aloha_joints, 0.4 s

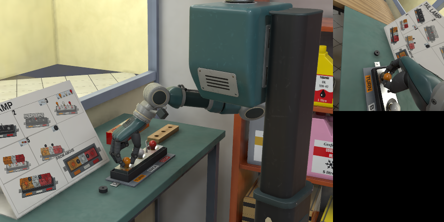R joints 23 31 -52 113 41 -64 -6, 410 26 54, 0 -1 -100, 47 88 -1, 15, tips 15 32 124, 24 63 125, 6 62 125, -10 42 56, -22 41 51. Torso joints 777. Base. Camera -527 954 636, 61 -73 -30, -77 -64 0
[0.396, 0.545, -0.900, 1.974, 0.714, -1.120, -0.101, 0.16, 0.015, 0.032, 0.124, 0.024, 0.063, 0.125, 0.006, 0.062, 0.125, -0.010, 0.042, 0.056, -0.022, 0.041, 0.051, 0.777, 0.000, 0.000, 0.000]

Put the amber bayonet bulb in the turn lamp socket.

[0.346, 0.526, -0.878, 2.002, 0.593, -1.139, 0.029, 0.01, 0.017, 0.049, 0.118, 0.022, 0.055, 0.122, 0.006, 0.053, 0.121, -0.011, 0.042, 0.056, -0.021, 0.041, 0.051, 0.777, 0.000, 0.000, 0.000]
